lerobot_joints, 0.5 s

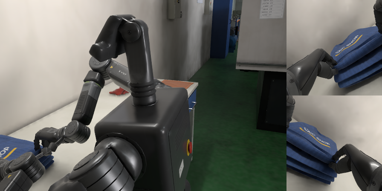R joints 116 23 -135 124 -164 82 -50, 527 -99 885, 53 -2 -85, 85 -4 53, 2, tips 20 36 125, 21 55 127, 9 52 126, -13 48 122, -27 49 109. L joints 62 39 -73 123 -2 -80 77, 536 99 886, 53 -3 -85, -85 4 -53, 5, tips 11 -32 125, 22 -52 126, 2 -53 127, -12 -48 122, -28 -49 109. Torso joints 228. Base. Camera -167 544 1405, 33 -88 -33, -94 -34 -3
{"right_j1.pos": 115.5, "right_j2.pos": 22.6, "right_j3.pos": -134.8, "right_j4.pos": 123.6, "right_j5.pos": -163.5, "right_j6.pos": 82.2, "right_j7.pos": -49.7, "right_grip.pos": 2, "right_thumb_x.pos": 19.8, "right_thumb_y.pos": 36.5, "right_thumb_z.pos": 124.6, "right_index_x.pos": 21.3, "right_index_y.pos": 54.6, "right_index_z.pos": 126.6, "right_middle_x.pos": 8.8, "right_middle_y.pos": 52.5, "right_middle_z.pos": 126.1, "right_ring_x.pos": -13.1, "right_ring_y.pos": 47.7, "right_ring_z.pos": 122.4, "right_little_x.pos": -27.2, "right_little_y.pos": 49.0, "right_little_z.pos": 109.3, "left_j1.pos": 61.9, "left_j2.pos": 38.9, "left_j3.pos": -73.4, "left_j4.pos": 122.9, "left_j5.pos": -2.1, "left_j6.pos": -79.7, "left_j7.pos": 76.5, "left_grip.pos": 5, "left_thumb_x.pos": 10.7, "left_thumb_y.pos": -32.5, "left_thumb_z.pos": 125.1, "left_index_x.pos": 21.6, "left_index_y.pos": -51.6, "left_index_z.pos": 126.0, "left_middle_x.pos": 1.8, "left_middle_y.pos": -52.7, "left_middle_z.pos": 127.1, "left_ring_x.pos": -11.9, "left_ring_y.pos": -48.3, "left_ring_z.pos": 122.3, "left_little_x.pos": -27.8, "left_little_y.pos": -49.0, "left_little_z.pos": 109.0, "t1.pos": 227.7, "forward.pos": 0.0, "left.pos": 0.0, "turn_left.pos": 0.0}

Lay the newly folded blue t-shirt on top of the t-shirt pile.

{"right_j1.pos": 115.2, "right_j2.pos": 22.8, "right_j3.pos": -135.7, "right_j4.pos": 124.7, "right_j5.pos": -163.8, "right_j6.pos": 82.6, "right_j7.pos": -48.9, "right_grip.pos": 0, "right_thumb_x.pos": 21.7, "right_thumb_y.pos": 78.5, "right_thumb_z.pos": 100.6, "right_index_x.pos": 18.9, "right_index_y.pos": 28.4, "right_index_z.pos": 113.6, "right_middle_x.pos": 5.3, "right_middle_y.pos": 38.8, "right_middle_z.pos": 118.9, "right_ring_x.pos": -12.9, "right_ring_y.pos": 47.0, "right_ring_z.pos": 122.1, "right_little_x.pos": -27.0, "right_little_y.pos": 49.5, "right_little_z.pos": 109.3, "left_j1.pos": 60.8, "left_j2.pos": 38.1, "left_j3.pos": -73.9, "left_j4.pos": 123.7, "left_j5.pos": -3.0, "left_j6.pos": -81.7, "left_j7.pos": 77.1, "left_grip.pos": 0, "left_thumb_x.pos": 20.7, "left_thumb_y.pos": -78.6, "left_thumb_z.pos": 100.5, "left_index_x.pos": 18.1, "left_index_y.pos": -24.9, "left_index_z.pos": 112.1, "left_middle_x.pos": 5.3, "left_middle_y.pos": -37.4, "left_middle_z.pos": 118.5, "left_ring_x.pos": -10.9, "left_ring_y.pos": -42.0, "left_ring_z.pos": 119.2, "left_little_x.pos": -27.7, "left_little_y.pos": -48.9, "left_little_z.pos": 109.0, "t1.pos": 233.1, "forward.pos": 0.0, "left.pos": 0.1, "turn_left.pos": 0.0}
